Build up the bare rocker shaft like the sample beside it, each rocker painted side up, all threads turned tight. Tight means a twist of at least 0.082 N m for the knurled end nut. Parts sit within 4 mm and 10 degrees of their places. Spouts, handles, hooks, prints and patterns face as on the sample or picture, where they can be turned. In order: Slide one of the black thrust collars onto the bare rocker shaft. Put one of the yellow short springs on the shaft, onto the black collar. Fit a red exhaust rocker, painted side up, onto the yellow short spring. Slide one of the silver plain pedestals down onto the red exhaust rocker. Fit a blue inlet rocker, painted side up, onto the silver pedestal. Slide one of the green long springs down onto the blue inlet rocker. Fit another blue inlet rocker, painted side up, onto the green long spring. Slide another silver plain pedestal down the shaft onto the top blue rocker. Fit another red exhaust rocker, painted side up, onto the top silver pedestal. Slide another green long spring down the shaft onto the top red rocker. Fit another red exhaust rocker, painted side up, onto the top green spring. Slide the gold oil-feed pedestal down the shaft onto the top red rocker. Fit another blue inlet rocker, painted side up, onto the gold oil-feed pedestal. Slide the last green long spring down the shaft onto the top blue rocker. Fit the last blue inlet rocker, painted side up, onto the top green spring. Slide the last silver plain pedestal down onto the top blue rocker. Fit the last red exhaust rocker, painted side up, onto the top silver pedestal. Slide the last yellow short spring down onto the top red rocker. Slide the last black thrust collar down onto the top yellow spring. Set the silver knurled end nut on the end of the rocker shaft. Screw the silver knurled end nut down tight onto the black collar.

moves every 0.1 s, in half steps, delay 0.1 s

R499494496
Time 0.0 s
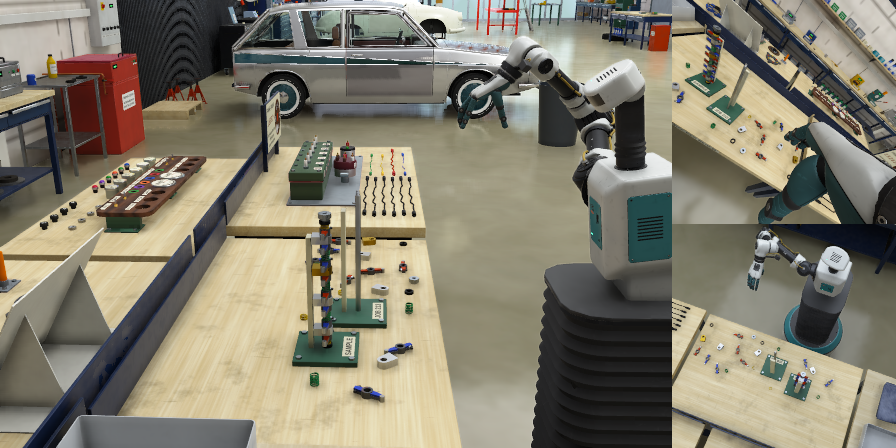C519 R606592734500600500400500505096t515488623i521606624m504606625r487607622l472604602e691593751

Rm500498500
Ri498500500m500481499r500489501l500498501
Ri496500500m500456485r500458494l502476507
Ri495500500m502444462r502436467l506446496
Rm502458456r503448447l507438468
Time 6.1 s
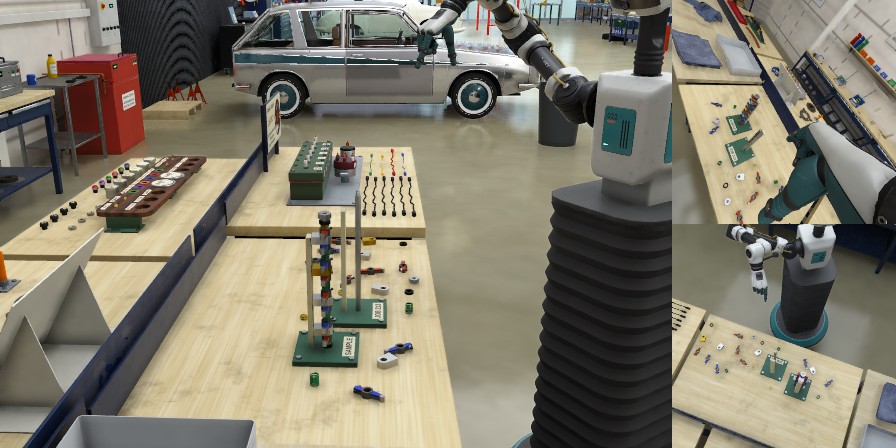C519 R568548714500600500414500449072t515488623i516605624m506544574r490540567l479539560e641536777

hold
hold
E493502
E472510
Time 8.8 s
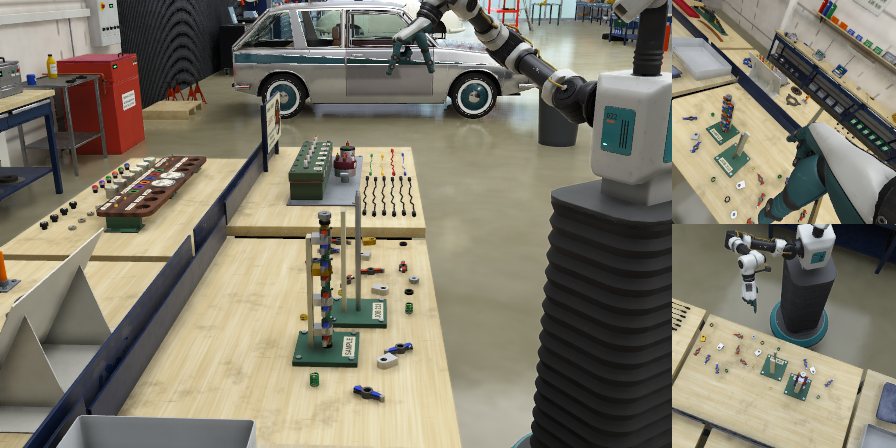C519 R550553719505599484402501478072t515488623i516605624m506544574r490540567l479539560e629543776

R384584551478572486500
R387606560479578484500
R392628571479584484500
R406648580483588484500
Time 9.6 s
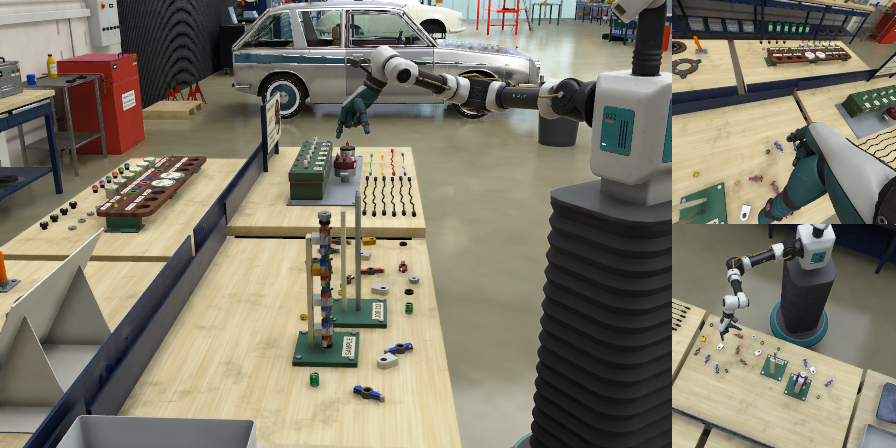C519 R513604747491591460437526573072t515488623i516606624m506544574r490540567l479539560e610577770

R519694602512588488500
R542690598516582488500
R560672589520574490500
R573654580523566493500
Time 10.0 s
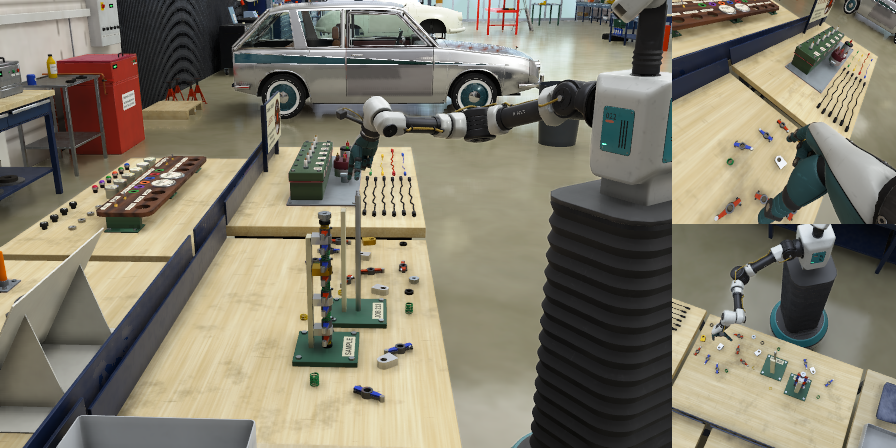C519 R516641766480595474488524596072t515488623i516606624m506544574r490540567l479539560e610598765

R579632570524556495500
R578610559525548497500
R571588549522538496500
R558566536519528497500
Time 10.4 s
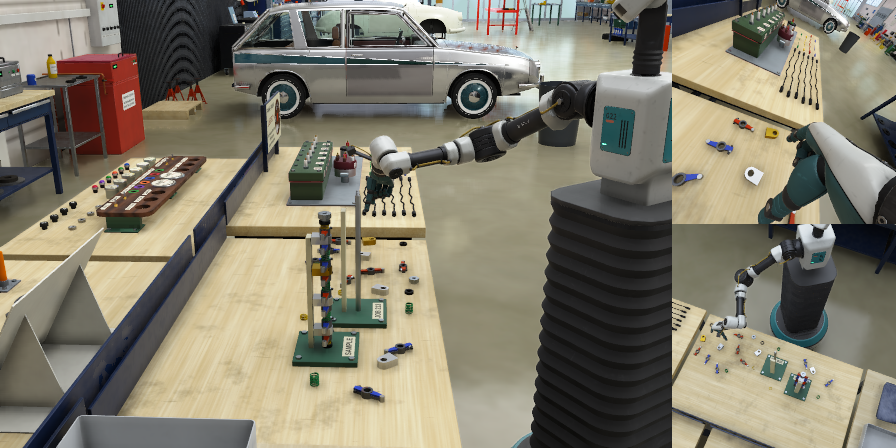C519 R531667781478597497525508597072t515488623i516606624m506544574r490540567l479539560e616612762

R543542523514520497500
R529524513
R513506503504504500500
R504498500
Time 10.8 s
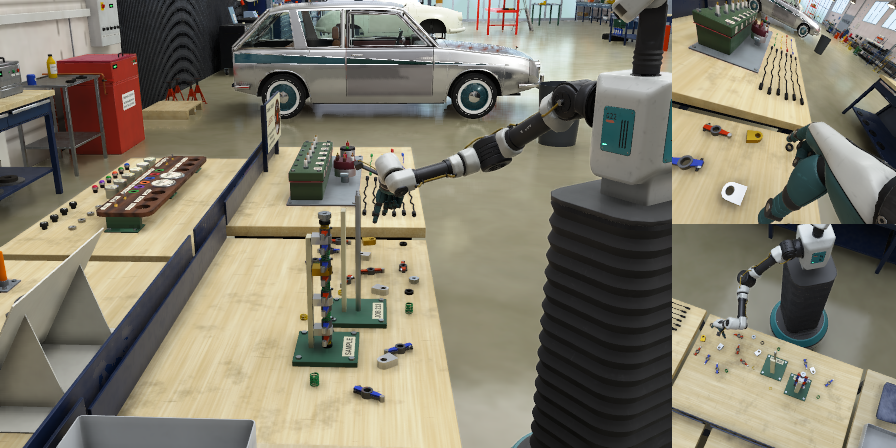C519 R538675786480598508536500593072t515488623i516606624m506544574r490540567l479539560e620618759

hold
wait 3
R503492496
hold
hold
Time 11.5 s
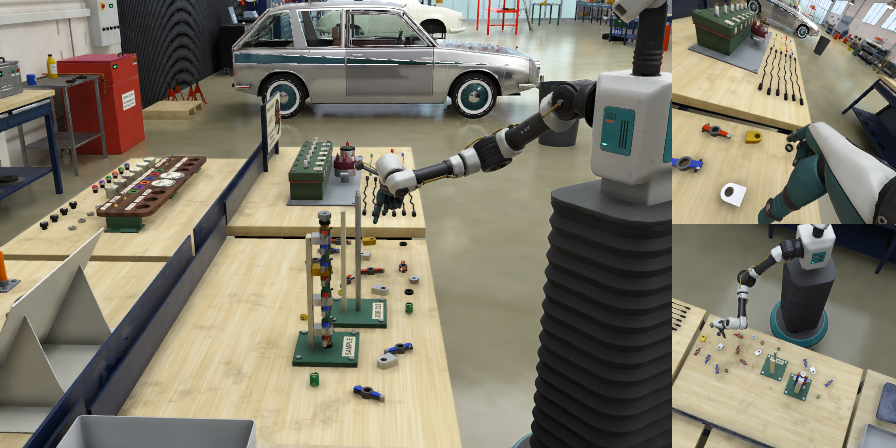C519 R538675786479597508536500593072t515488623i516606624m506544574r490540567l479539560e620618759

hold
R505500502500502500500t500508502i500493502
R510506506499502503500t500512501i500489501
R516518514501504506500t500511501i500488501
R524528522504506509500t500510498i500488495
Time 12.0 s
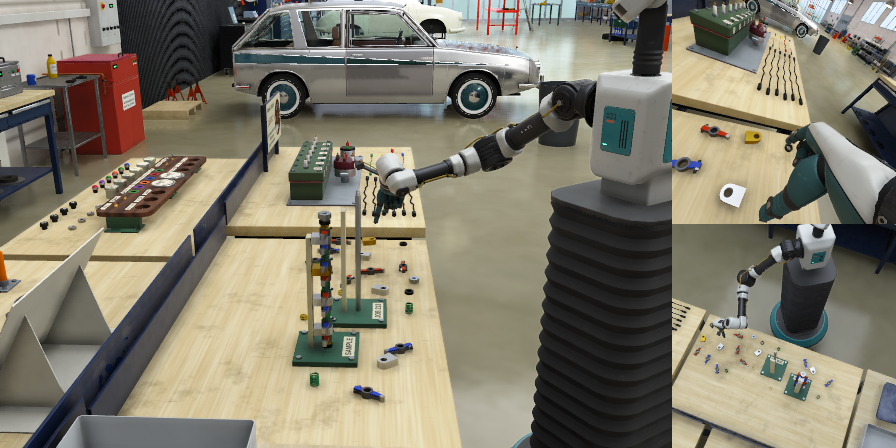C519 R539676786479597508537500593062t515494625i516599626m506544574r490540567l479539560e621618760

R534540532505508511500t500509493i500488488
R540550540506510513500t500512486i500488483
R545560549508512516500t501513490i500494496r500500499
R548566552509514518500t501516496i501488498m500500498r500500497l500500498
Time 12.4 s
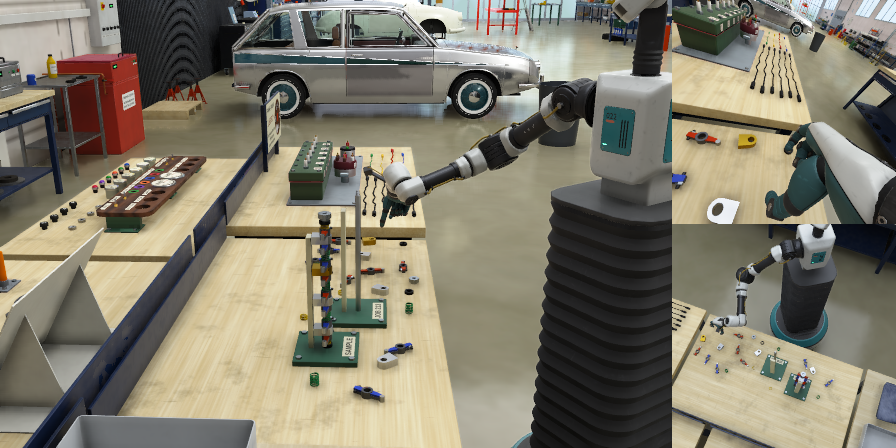C519 R544683793473595512541500591039t516509618i516581614m506544574r490540567l479539560e626618763

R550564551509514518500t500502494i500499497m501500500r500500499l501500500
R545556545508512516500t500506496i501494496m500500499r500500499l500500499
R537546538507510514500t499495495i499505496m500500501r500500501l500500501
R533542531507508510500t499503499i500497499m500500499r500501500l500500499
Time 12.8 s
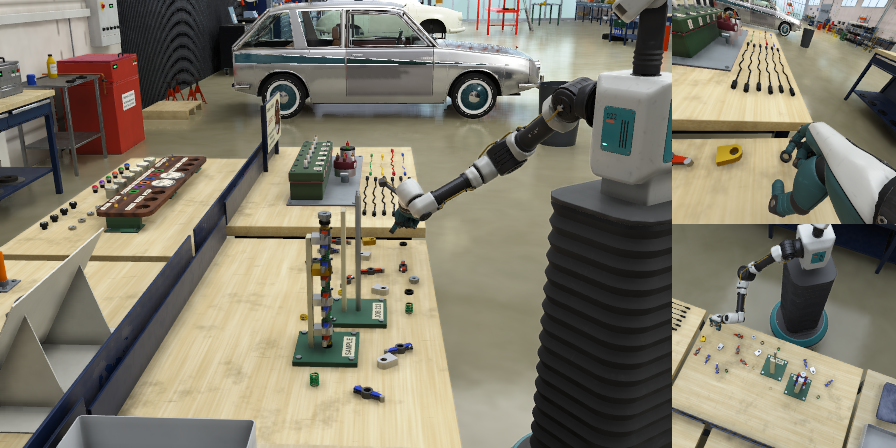C519 R552696803464591520549500587026t516519610i516575610m506544573r490540565l479539559e632622763

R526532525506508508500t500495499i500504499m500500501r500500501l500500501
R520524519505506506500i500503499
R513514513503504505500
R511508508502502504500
